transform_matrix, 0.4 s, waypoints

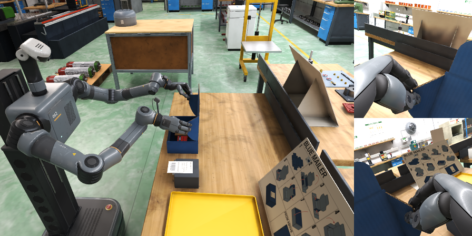R 707 48 193, 70 48 -54, 64 -75 16, 1, tips 18 39 123, 24 56 126, 6 57 123, -13 50 119. L 709 351 196, 59 -48 -65, -71 -70 -13, 0, tips 17 -41 123, 24 -56 126, 6 -55 123, -13 -50 121. Base. Camera 739 -913 843, -7 84 -53, 100 6 -4
right matrix: 0.326 0.638 0.698 0.707 0.456 -0.753 0.475 0.048 0.829 0.163 -0.536 0.193; gripper: 0.001; thumb: 0.018 0.039 0.123; index: 0.024 0.056 0.126; middle: 0.006 0.057 0.123; ring: -0.013 0.050 0.119
left matrix: 0.389 -0.707 0.591 0.709 -0.537 -0.695 -0.478 0.351 0.749 -0.132 -0.650 0.196; gripper: 0.000; thumb: 0.017 -0.041 0.123; index: 0.024 -0.056 0.126; middle: 0.006 -0.055 0.123; ring: -0.013 -0.050 0.121
base: 0.000 0.000 0.000

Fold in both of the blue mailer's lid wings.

right matrix: 0.306 0.485 0.819 0.690 0.416 -0.842 0.343 0.077 0.857 0.236 -0.459 0.184; gripper: 0.000; thumb: 0.019 0.053 0.117; index: 0.023 0.039 0.119; middle: 0.006 0.057 0.122
left matrix: 0.434 -0.585 0.685 0.698 -0.513 -0.786 -0.346 0.316 0.741 -0.201 -0.641 0.191; thumb: 0.019 -0.057 0.117; index: 0.023 -0.041 0.120; middle: 0.006 -0.054 0.123; ring: -0.012 -0.050 0.121
